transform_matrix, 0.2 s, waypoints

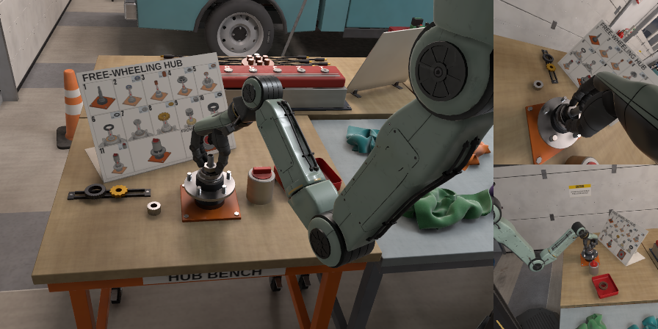R 628 -62 126, 0 0 -100, 99 15 0, 30, tips 19 29 149, 30 79 150, 8 78 150, -13 48 80. Camera -103 557 774, 58 -59 -56, -68 -73 7
matrix: -0.154 0.988 0.001 0.628 0.988 0.154 0.001 -0.062 0.001 0.001 -1.000 0.126; gripper: 0.030; thumb: 0.019 0.029 0.149; index: 0.030 0.079 0.150; middle: 0.008 0.078 0.150; ring: -0.013 0.048 0.080

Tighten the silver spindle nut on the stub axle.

matrix: 0.313 0.950 0.004 0.628 0.950 -0.313 0.001 -0.061 0.002 0.004 -1.000 0.126; gripper: 0.007; thumb: 0.021 0.051 0.143; index: 0.029 0.067 0.147; middle: 0.008 0.068 0.147; ring: -0.013 0.048 0.077
